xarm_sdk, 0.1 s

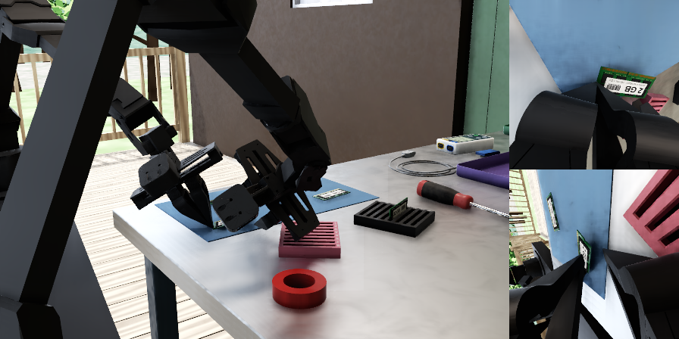R 416 -60 28, -7 75 -65, 34 -60 -72, 22. L 360 -14 11, 46 -19 -87, 80 -33 50, 0. Camera 101 -770 313, 40 88 -26, 91 -42 -2
right.set_servo_cartesian([416.0, -59.8, 27.9, -132.1, -12.6, 16.3])
right.set_gripper_position(277)
left.set_servo_cartesian([360.1, -14.1, 11.2, 150.1, 0.2, 67.6])
left.set_gripper_position(0)

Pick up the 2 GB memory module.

right.set_servo_cartesian([411.8, -47.3, 25.6, -132.8, -13.6, 16.7])
left.set_servo_cartesian([360.1, -14.0, 11.2, 150.1, 0.2, 67.6])
